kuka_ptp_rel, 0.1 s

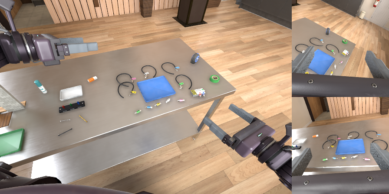R joints -19 7 33 142 -72 -5 -133, 418 -157 289, 73 67 -15, 66 -74 -9, 110. L joints -8 57 53 134 -68 13 -79, 453 277 455, 76 -59 -26, -54 -80 24, 96. Torso joints 804. Camera 128 19 661, 63 15 -76, 23 -97 0

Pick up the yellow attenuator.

R: PTP_REL {A1 -0.06, A2 0.04, A3 0.14, A4 0.13, A5 -0.05, A6 0.10, A7 0.14}
L: PTP_REL {A1 -0.22, A2 -0.05, A3 -2.07, A4 1.02, A5 0.96, A6 -3.18, A7 3.91}
L: GRIP(55.8)
